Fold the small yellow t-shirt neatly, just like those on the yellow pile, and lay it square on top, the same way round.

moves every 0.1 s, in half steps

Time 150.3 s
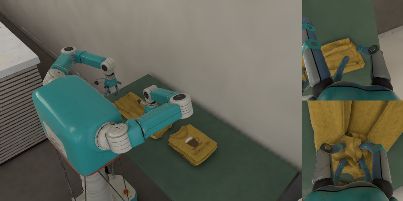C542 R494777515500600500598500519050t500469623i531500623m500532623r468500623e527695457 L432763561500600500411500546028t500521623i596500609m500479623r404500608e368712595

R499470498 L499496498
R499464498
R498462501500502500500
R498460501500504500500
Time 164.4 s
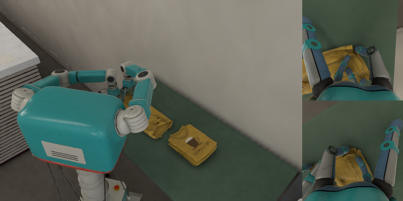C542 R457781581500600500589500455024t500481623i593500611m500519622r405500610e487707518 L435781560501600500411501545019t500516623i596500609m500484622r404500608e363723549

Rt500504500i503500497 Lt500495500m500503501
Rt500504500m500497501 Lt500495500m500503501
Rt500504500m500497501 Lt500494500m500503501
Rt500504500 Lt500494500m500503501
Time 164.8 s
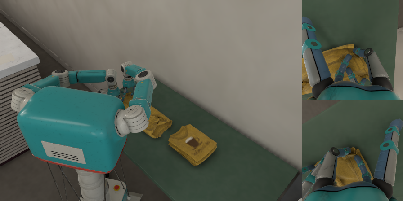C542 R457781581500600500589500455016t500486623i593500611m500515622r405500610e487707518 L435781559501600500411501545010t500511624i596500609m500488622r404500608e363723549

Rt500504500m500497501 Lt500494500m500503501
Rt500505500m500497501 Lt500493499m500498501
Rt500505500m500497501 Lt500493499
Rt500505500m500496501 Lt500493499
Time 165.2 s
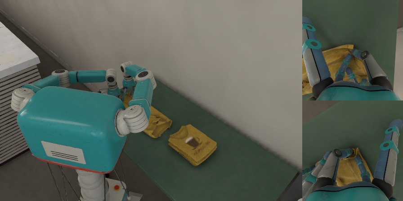C542 R457781581500600500589500455006t500491623i593500611m500510623r405500610e487707518 L435781560501600500411501545002t500505624i596500609m500490622r404500608e363723549

Rt500505500m500496501 Lt500493496i499500501m500507497r501500501
Rt500506499m500496500 Lt500484489i496500503m500521488r503500503
Rt500506499m500501500 Lt500477480i495500504m500532476r505500504
Rt500504499m500498499 Lt500475479i495500504m500533474r505500504
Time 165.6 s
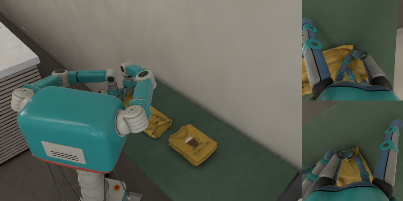C542 R457781581500600500589500455002t500494625i593500611m500509624r405500610e487707518 L435781560501600500411500545000t500503624i593500611m500491621r406500611e363723549

Rt500512493i502500498m500484491r501500500 Li495500504r505500504
Rt500520485i499500500m500471480r503500502 L497502499i495500504r505500504
Rt500526479i497500502m500465470r505500504 Li494500504r506500504
Ri496500503r505500504 Li494500504r506500504
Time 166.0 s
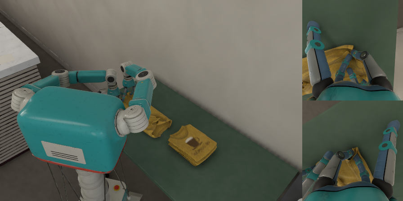C542 R457781581500600500589500455000t500495624i591500613m500508623r409500613e487707518 L435781560501600500411500545000t500503623i588500615m500491621r411500615e363723549

Ri497500502r503500503 Li494500504r506500504
R501504497i498500501m500466471r502500502 L499502498i494500503r506500503
Rr502500501 Li495500503r506500503
R503504496i501500499r502500501 L502502499i496500502
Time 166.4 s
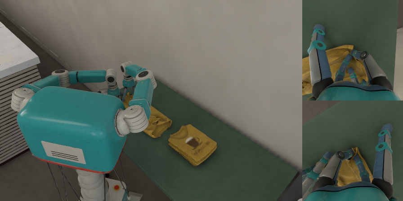C542 R457781581500600500589500455000t500495624i582500619m500508623r414500617e488707518 L435781560500600500411500545000t500503623i580500620m500491621r420500620e363723549

Li496500502r505500502
R504504498 L501502497i497500501
R504504498 L501502497
L503502496i498500501
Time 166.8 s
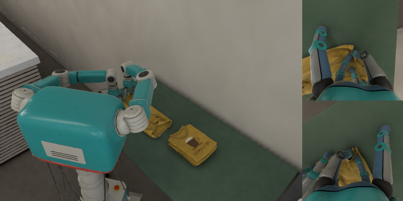C542 R457781581500600500589500455000t500495624i581500620m500508623r419500620e488706518 L435781560500600500411500545000t500503623i576500621m500491621r424500621e364723549

R504504495
hold
L501502497
R503504496 L503502496
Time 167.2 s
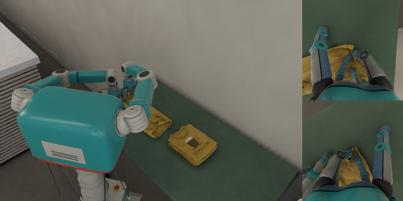C542 R458781581500600500589500455000t500495624i581500620m500508623r419500620e489706518 L435781559500600500411500545000t500503623i575500622m500491621r425500621e364723549

hold
hold
hold
hold
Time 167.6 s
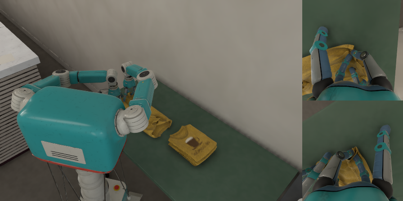C542 R458781581500600500589500455000t500495624i581500620m500508623r419500620e489706518 L436781559500600500411500545000t500503623i575500622m500491621r425500621e364723549

hold
hold
hold
hold
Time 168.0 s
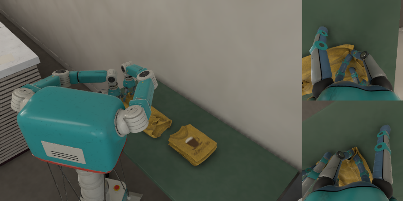C542 R458781581500600500589500455000t500495624i581500620m500508623r419500620e489706518 L436781559500600500411500545000t500503623i575500622m500491621r425500621e364723549

hold
hold
hold
hold
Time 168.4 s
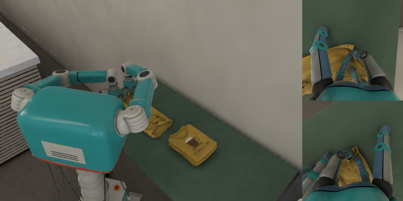C542 R458781581500600500589500455000t500495624i581500620m500508623r419500620e489706518 L436781559500600500411500545000t500503623i575500622m500491621r425500621e364723549

hold
hold
hold
hold
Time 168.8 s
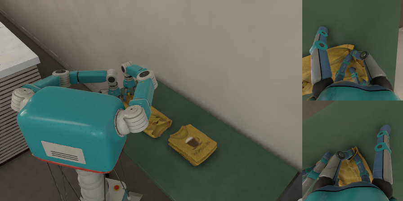C542 R458781581500600500589500455000t500495624i581500620m500508623r419500620e489706518 L436781559500600500411500545000t500503623i575500622m500491621r425500621e364723549

hold
hold
hold
hold
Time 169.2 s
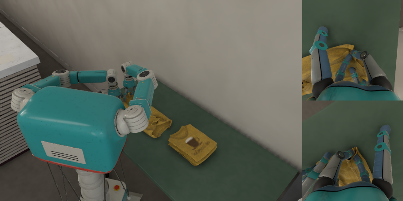C542 R458781581500600500589500455000t500495624i581500620m500508623r419500620e489706518 L436781559500600500411500545000t500503623i575500622m500491621r425500621e364723549

hold
hold
hold
hold
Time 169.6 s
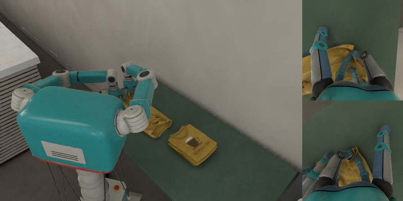C542 R458781581500600500589500455000t500495624i581500620m500508623r419500620e489706518 L436781559500600500411500545000t500503623i575500622m500491621r425500621e364723549

hold
hold
hold
hold
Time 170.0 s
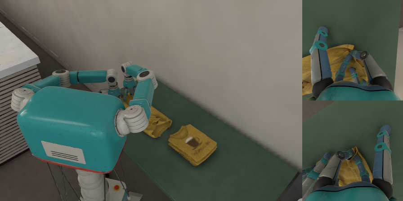C542 R458781581500600500589500455000t500495624i581500620m500508623r419500620e489706518 L436781559500600500411500545000t500503623i575500622m500491621r425500621e364723549

hold
hold
hold
hold
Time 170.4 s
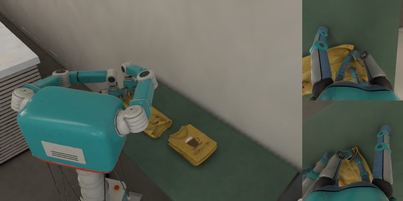C542 R458781581500600500589500455000t500495624i581500620m500508623r419500620e489706518 L436781559500600500411500545000t500503623i575500622m500491621r425500621e364723549

hold
hold
hold
hold
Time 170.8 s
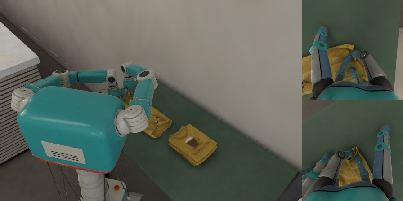C542 R458781581500600500589500455000t500495624i581500620m500508623r419500620e489706518 L436781559500600500411500545000t500503623i575500622m500491621r425500621e364723549

hold
hold
R503496496 L499496498
R503490496 L499488498
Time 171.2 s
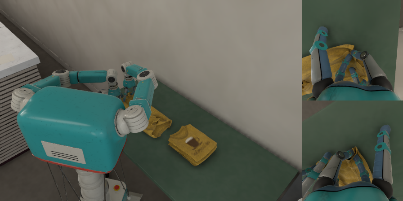C542 R458781580500600500589500455000t500495624i581500620m500508623r419500620e489706518 L436781559500600500411500545000t500503623i575500622m500491621r425500621e364723549

R501480497 L501480497499500498500
R501472497 L502472495
R502466495 L502466495499500498500
R503464494 L503464494499500498500
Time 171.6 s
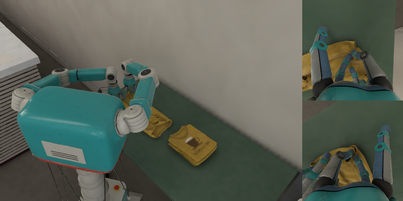C542 R458777580500600500589500455000t500495624i581500620m500507622r419500620e491703518 L436777559501600499411501545000t500503623i575500622m500491621r425500621e364721549

R505462493 L504462491498500496500
R506462490 L508462489
R510462488 L508464489499500498500
R510466485 L509466486498500496500
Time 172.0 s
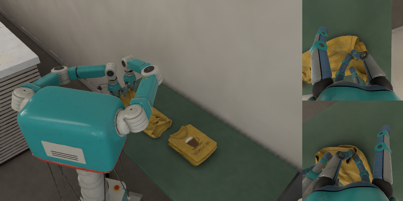C542 R460768578500600500589500455000t500495624i581500620m500507622r419500620e496697517 L438768557503600498411504545000t500503623i575500622m500491621r425500621e364717550

R509470486 L509470486
R507474487 L508474489499500498500
R508478489 L508480489
R507484492 L506484490
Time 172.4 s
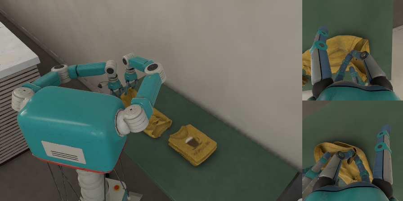C542 R462763576500600500589500455000t500495624i581500620m500507622r419500620e500693516 L439763555505600497411506545000t500503623i575500622m500491621r425500621e365715550

R502490495 L503490494
hold
hold
hold
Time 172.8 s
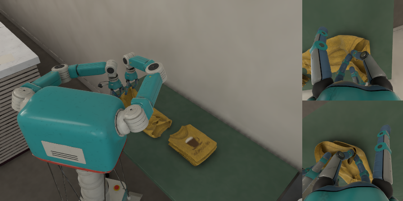C542 R463762575500600500589500455000t500495624i581500620m500507622r419500620e501693515 L440762554505600497411506545000t500503623i575500622m500491621r425500621e365715550

hold
hold
hold
hold
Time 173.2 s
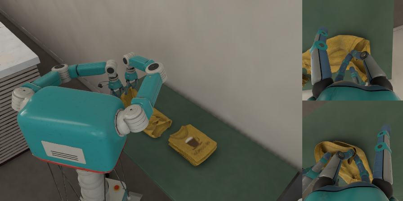C542 R463762575500600500589500455000t500495624i581500620m500507622r419500620e501693515 L440762554505600497411506545000t500503623i575500622m500491621r425500621e365715550

hold
hold
hold
hold
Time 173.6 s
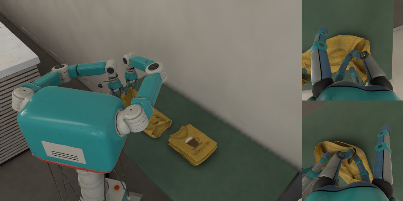C542 R463762575500600500589500455000t500495624i581500620m500507622r419500620e501693515 L440762554505600497411506545000t500503623i575500622m500491621r425500621e365715550

hold
hold
hold
hold
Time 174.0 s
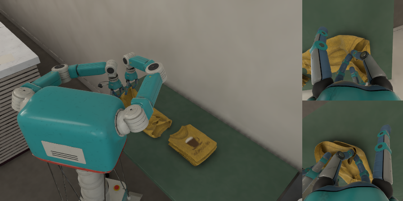C542 R463762575500600500589500455000t500495624i581500620m500507622r419500620e501693516 L440762554505600497411506545000t500503623i575500622m500491621r425500621e365715550

hold
hold
hold
hold
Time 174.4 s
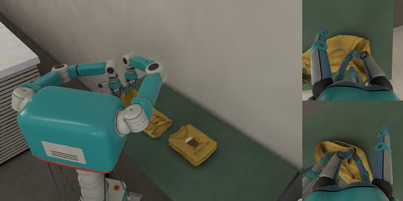C542 R463762575500600500589500455000t500495624i581500620m500507622r419500620e501693516 L440762554505600497411506545000t500503623i575500622m500491621r425500621e365715550

hold
hold
hold
hold
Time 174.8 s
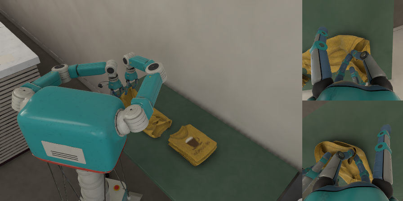C542 R463762575500600500589500455000t500495624i582500620m500507622r419500620e501693516 L440762554505600497411506545000t500503623i575500622m500491621r425500621e365715550

hold
hold
hold
hold
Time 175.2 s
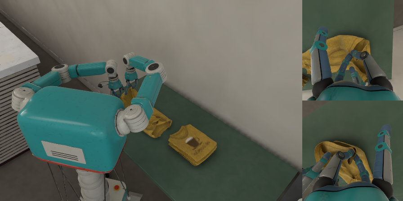C542 R463762575500600500589500455000t500495624i582500620m500507622r418500620e501693516 L440762554505600497411506545000t500503623i575500622m500491621r425500621e365715550

hold
hold
hold
hold
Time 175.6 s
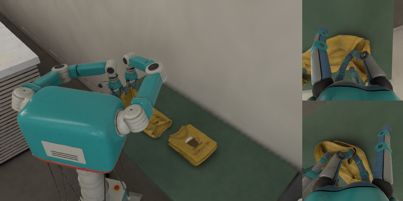C542 R463762575500600500589500455000t500495624i582500620m500507622r418500620e501693515 L440762554505600497411506545000t500503623i575500622m500491621r425500621e365715550

hold
hold
hold
hold
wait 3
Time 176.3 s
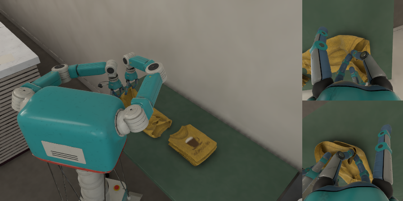C542 R463762575500600500589500455000t500495624i582500619m500507622r418500620e501693516 L440762554505600497411506545000t500503623i575500622m500491621r425500621e365715550

hold
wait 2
R503492496 L503492496499500498500
R505486493501500502500 L505486493
R508480489 L508480489
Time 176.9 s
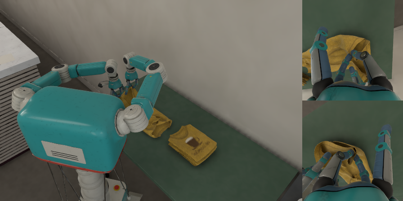C542 R463761575499600500589501455000t500495624i582500619m500507622r418500619e502692515 L440761554506600497411507545000t500503623i575500622m500491621r425500621e366715550

R509478484502500504500 L510478485501500497500
R513474482 L514474484
R516470478502500504500 L518470482499500498500
R518470475503500505500 L520468478498500496500
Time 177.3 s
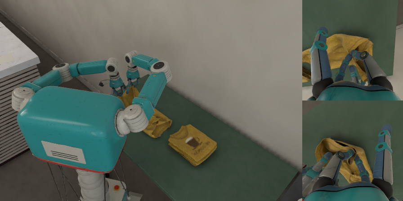C542 R466756571497600501589503455000t500495624i582500619m500507622r418500619e508688512 L444756550507600497411508545000t500503623i575500622m500491621r425500621e368712550

R522470473503500505500 L520470474498500496500
R523468470502500504500 L524470469498500496500
R526468468503500505500 L528470467498500496500
R531472464503500505500 L529472464498500496500
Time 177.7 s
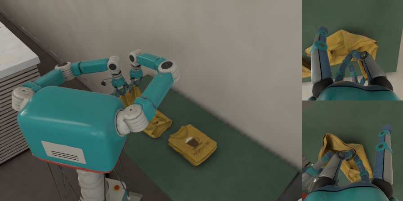C542 R471750565493600504589508455000t500495624i582500619m500507622r418500619e518684506 L449750544510599495411511544000t500503623i575500622m500491621r425500621e373710548

R533474460503500505500 L530474462
R531478461501500506500 L530476462498500496500e528484490
R531482464501500506500e539484462 L530480462498500496500e526486489
R529484464502500504500 L529484464498500496500
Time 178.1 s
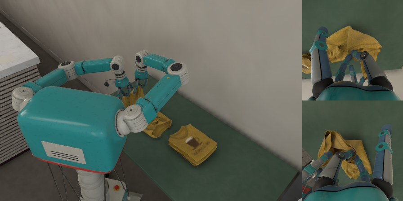C542 R478746557489599505589512455000t500495624i583500619m500507622r418500619e528681497 L456746536512599494411514545000t500503623i575500622m500491621r425500622e379707546

R529484464502500504500 L529486464498500496500
R528490467502500504500 L525490466
R525492471502500504500 L524492472499500498500
R520492474502500504500t500525479 L521492475498500496500
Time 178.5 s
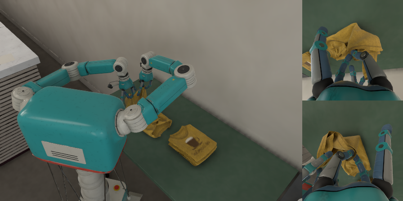C542 R484743550486599507588515456000t500495624i583500619m500507622r417500619e535679489 L462744530514599493412516544000t500503623i575500622m500491621r425500621e385706543

R517494477 L517494477
R513496482499500503500 L513496482
R509496486i502500499m500468472 L509496486
R505496493 L505496493
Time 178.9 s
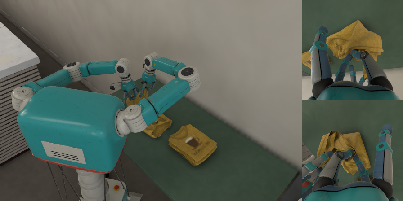C542 R487743547484599507588517456000t500495624i583500619m500506622r417500619e538679485 L465743526515599492412517544000t500503623i575500622m500491621r425500621e387705541

hold
L499498498
hold
R499498498
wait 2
R499498498503500501500
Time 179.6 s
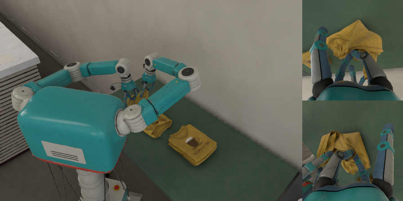C542 R488743547484599507588517456000t500495624i585500618m500506622r417500619e538679485 L465743526515599492412517544000t500503623i575500622m500491621r425500621e388705541

hold
R501496497500500500500t500526480
hold
hold
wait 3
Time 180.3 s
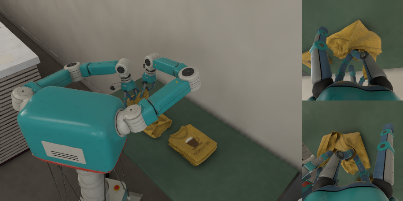C542 R488743546484598508588517456000t500494624i585500618m500507622r417500619e539679484 L465743526515599492412517544000t500503623i575500622m500491621r425500621e388705541

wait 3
R497498499
L497498499 B500500498
R496496502 B500500496
L498496501500498500500 B500500494
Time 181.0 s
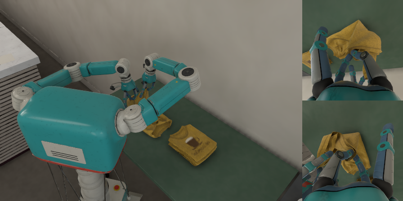C542 R488743547484598508588517456000t500494624i585500618m500507622r417500619e538679484 L465743526515599492412517545000t500503623i575500622m500491621r425500622e388706541

R496496500500498500500 L497496499 B500500492
R496496500 L496496500 B500500490
R493498504500498500500 L495498503500498500500 B500499488
R490498507500496500500 L493498504500496500500 B500499487
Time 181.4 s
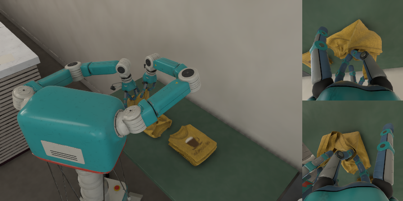C542 R489743546484598508587517455000t500494624i585500618m500507622r417500619e538679482 L466743525515599492413517545000t500503623i575500622m500491621r425500622e389706542

R489498508 L491498505500496500500 B500498487
R485496510502496499500 L488496507500496500500 B500498486
R484496513502494499500 L487496509500494500500 B500497484
R482498514500494500500 L487498509500494500500 B500496483
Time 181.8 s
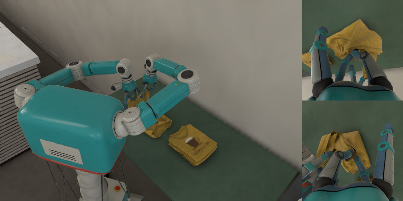C542 R489743545485598508587517454000t500494624i585500618m500507622r417500619e537680480 L467743525515599492413517546000t500503623i575500622m500491621r425500621e390706545

R482498514500494500500 L487498509500494500500 B500496482
R479496516500494500500 L483498511500494500500 B500495482
R478496518500494500500 L481496512500494500500 B500494481
R478498518500492500500 L482496514500492500500 B500493480
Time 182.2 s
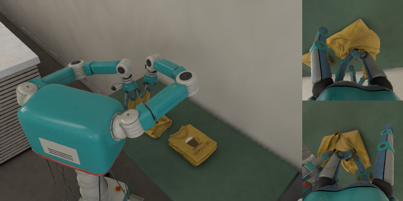C542 R490743544485598508586517453000t500494624i585500618m500507622r417500619e535681478 L467743524515599492413517547000t500503623i575500622m500491621r425500621e392707548

R477498521500492500500 L482498514500492500500 B499492480
R475496522502492499500 L482498514500492500500 B498491480
R473496521502492499500 L479496516500492500500 B498490478
R474496520500492500500 L480496513502492499500 B498489477
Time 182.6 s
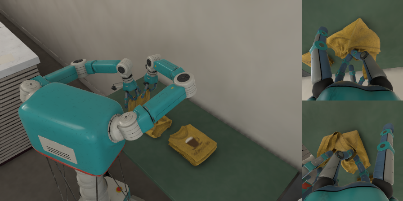C542 R491743545485598509586517452000t500494624i585500618m500507622r417500619e532681476 L468743525515598492414517547000t500503623i575500622m500491621r425500622e394708553

R475498522500490500500 L482498514500492500500 B497488477
R474496523500490500500 L479498516500490500500 B497487476
R473496521500492500500 L478496514500490500500 B497486475
R473496521500492500500 L481498515500492500500 B497485477
